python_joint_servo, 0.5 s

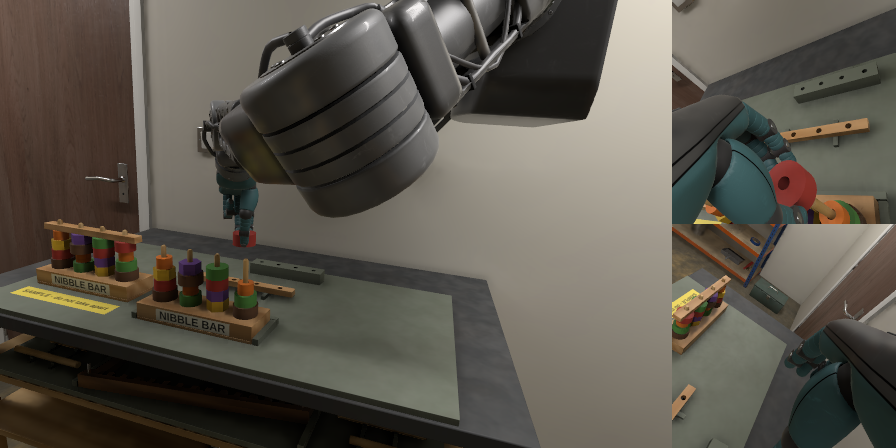R joints 33 24 -28 129 21 -111 39, 484 -147 403, 0 0 -100, 100 0 0, 96, tips 15 -12 123, 21 106 124, 4 106 125, -13 107 122. L joints 28 52 -52 119 57 -55 -8, 423 122 205, 0 0 -100, -50 87 0, 34, tips 15 -22 124, 24 -71 125, 6 -70 125, -10 -42 56. Torso joints 730. Base. Camera 94 735 400, 24 -94 -23, -96 -26 7
right.servo_j([0.574, 0.424, -0.489, 2.243, 0.361, -1.945, 0.688])
right.gripper.move(0.096)
right.move_thumb(0.015, -0.012, 0.123)
right.move_index(0.021, 0.106, 0.124)
right.move_middle(0.004, 0.106, 0.125)
right.move_ring(-0.013, 0.107, 0.122)
left.servo_j([0.483, 0.913, -0.915, 2.079, 1.002, -0.955, -0.132])
left.gripper.move(0.034)
left.move_thumb(0.015, -0.022, 0.124)
left.move_index(0.024, -0.071, 0.125)
left.move_middle(0.006, -0.070, 0.125)
left.move_ring(-0.010, -0.042, 0.056)
torso.move(0.730)
base.move(0.000, 0.000, 0.000)

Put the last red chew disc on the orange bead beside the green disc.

left.servo_j([0.427, 0.897, -0.946, 2.013, 0.960, -0.873, -0.174])
left.gripper.move(0.020)
left.move_thumb(0.017, -0.043, 0.119)
left.move_index(0.023, -0.059, 0.122)
left.move_middle(0.006, -0.061, 0.122)
left.move_ring(-0.010, -0.042, 0.057)
